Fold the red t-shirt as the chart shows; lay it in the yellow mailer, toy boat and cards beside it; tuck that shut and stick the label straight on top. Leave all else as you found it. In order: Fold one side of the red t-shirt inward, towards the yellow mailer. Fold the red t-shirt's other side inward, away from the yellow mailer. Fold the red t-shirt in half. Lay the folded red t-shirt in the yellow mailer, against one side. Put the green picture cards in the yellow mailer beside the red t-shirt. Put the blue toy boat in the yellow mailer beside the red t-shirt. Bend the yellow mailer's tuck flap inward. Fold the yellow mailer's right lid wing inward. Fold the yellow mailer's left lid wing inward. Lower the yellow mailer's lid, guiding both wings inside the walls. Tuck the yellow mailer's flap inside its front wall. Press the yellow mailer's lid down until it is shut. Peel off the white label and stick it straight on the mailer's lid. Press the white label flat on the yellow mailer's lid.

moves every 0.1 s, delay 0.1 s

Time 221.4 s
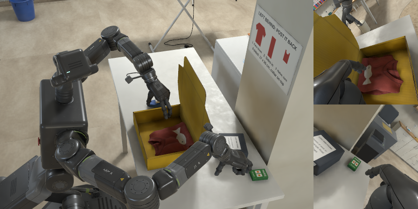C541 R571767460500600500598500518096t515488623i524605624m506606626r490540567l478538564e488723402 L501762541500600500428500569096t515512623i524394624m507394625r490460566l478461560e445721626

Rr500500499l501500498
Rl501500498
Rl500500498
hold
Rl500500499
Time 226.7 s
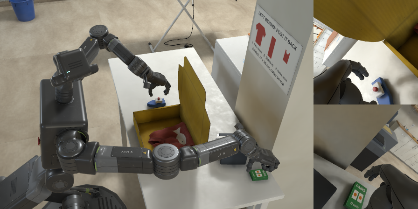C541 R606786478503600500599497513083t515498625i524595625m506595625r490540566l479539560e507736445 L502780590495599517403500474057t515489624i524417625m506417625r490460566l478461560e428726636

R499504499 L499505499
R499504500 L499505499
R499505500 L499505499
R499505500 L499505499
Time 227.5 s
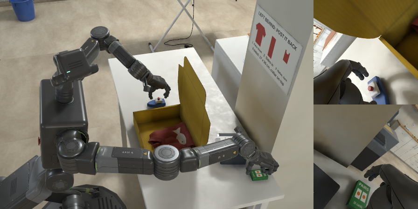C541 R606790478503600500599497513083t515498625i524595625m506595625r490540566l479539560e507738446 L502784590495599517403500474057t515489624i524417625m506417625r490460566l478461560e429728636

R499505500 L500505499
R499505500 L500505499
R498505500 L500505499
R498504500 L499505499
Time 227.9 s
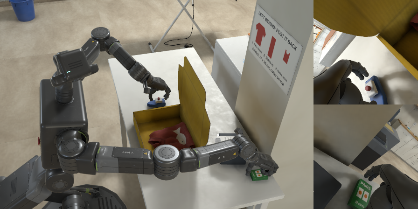C541 R607793478502600500599498513083t515498625i524595625m506595625r490540566l479539560e507740447 L502787590495598517403500474057t515489624i524417625m506417625r490460566l478461560e429729636

R498503500 L499504499
R499502500
hold
hold
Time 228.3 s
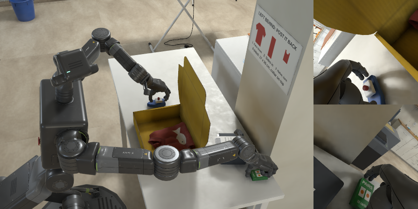C541 R607794478502600500599498513083t515498625i524595625m506595625r490540566l479539560e507740448 L502788590495599517403500474057t515489624i524417625m506417625r490460566l478461560e429730636

R498498499
hold
hold
hold
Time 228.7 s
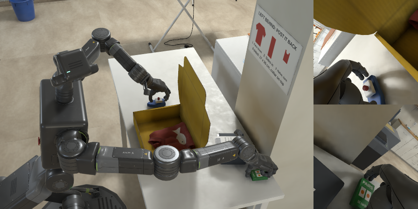C541 R607794478502600500599498513083t515498625i524595625m506595625r490540566l479539560e507740447 L502788590495599517403500474057t515489624i524417625m506417625r490460566l478461560e429730636

hold
R498498499
L500499499
hold
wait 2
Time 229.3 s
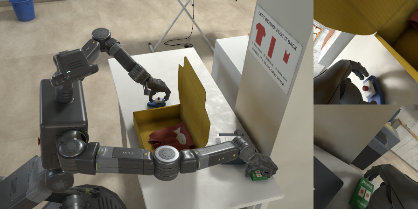C541 R607794478502600500599498513083t515498625i524595625m506595625r490540566l479539560e507740447 L502788590495599517403500474057t515489624i524417625m506417625r490460566l478461560e430730636

Rt500504500i500495500m500496500 Lt500495500i500505500m500504500
Rm500495500 Lm500505500
Rt500504500i500495500m500495500 Li500505500m500505500
Rt500504500i500495500m500495500 Lt500496500i500505500m500505500
Rt500504500i500495500m500495500 Lt499496500i500505500m500505500
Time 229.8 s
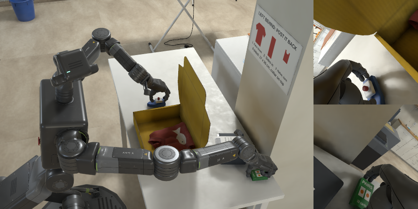C541 R607794478502600500599498513074t515502625i524590625m506591625r490540566l479539560e507740447 L502789590495599517403500474048t516484624i524422625m506422625r490460566l478461560e430730636

Ri500495500m500495500 Lm500505500
Rt500504500i500495500m500495500 Lt500497500i500504500m500505500
Rt500504500i500495500m500495500 Lt500496500i500504500m500505500
Rt500499500i500495500m500495500 Li500504500m500505500
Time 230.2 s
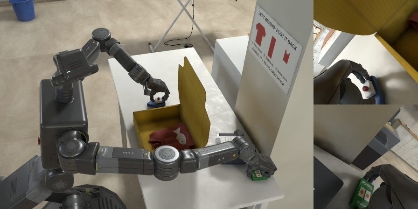C541 R607794478502600500599498513064t515506625i524584625m506584625r490540566l479539560e507740447 L502789590495599517403500474037t515480624i524428625m506428625r490460566l478461560e430730636

Rt500502500i500499500m500499500 Lt500496500i500504500m500505500
Rt500508500i500498500m500498499r500500498l500500499 Lt500496500i500504500m500505500
Rt501514500i500497500m500497499r500500497l500500497 Lt500501500i500504500m500500499
Ri500496500m500496499l501500497 Lt500497500i499500500m500502499
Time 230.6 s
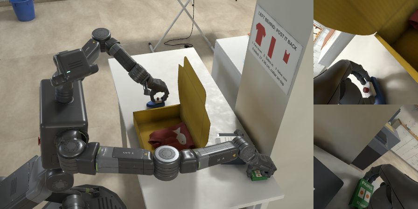C541 R606794478502600500599498513063t515506625i524584625m506584625r490540565l479539558e507740447 L502788590495599517403500474032t515479625i524432625m506432626r490460566l478461560e430730636

Rt501513500i499494500m500494500r500500497 Lt501492499i499501500m500503499r500500499l501500499
Rm500493499r500500497l501501498 Lt501487498i499503499m500506499r500500497l501500497
Ri499493499l501500498 Lt501488497
Rr500500497l500500498 Lt501488498i500507499m499508498r500500497
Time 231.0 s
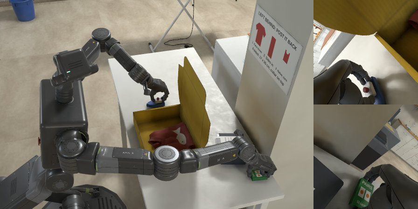C541 R606794478502600500599498513062t515507625i523583625m506583625r490540561l479540555e507740447 L502788590495599517403500474030t515477624i523431625m507432625r490460563l479461557e430730636

Rt500512499m500494499r500500497l500500498 Lr500500497l501500498
Lt500488498l501500498
Ri500494500r500501497l500501498 Li499505498r500500497l500500498
Lm500506498r500500497l500500498
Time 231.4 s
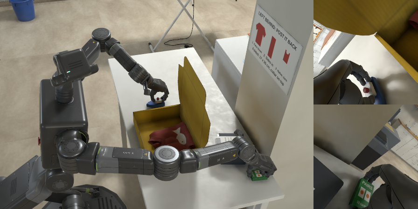C541 R606794477502600500599498513062t515507624i523583625m506583625r490540559l479540553e507740447 L502788590496599517403500474030t515478625i524432626m506433625r491460561l480461555e430730636

hold
Rr499501499l500501499 Li500505499r499499498l500499498
hold
hold
Rr500501499l500501499 Lr500499499l500499498
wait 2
R498491499 L499495500r500499499l500499499
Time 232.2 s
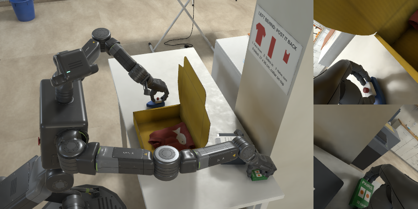C541 R606794478502600500599498513062t515507624i524583625m507583625r490542556l478542551e507740447 L502788590495598517403500474030t515477625i524432625m506433625r490459557l478459551e430730636

R498484499 L499490500
R498479498501499500500 L498486501501501499500
R496480497 L497485502i500504500m500504500r500499500
R490476493500499501500e498484483 L496483505t501496499i500503500m500503500l501500501
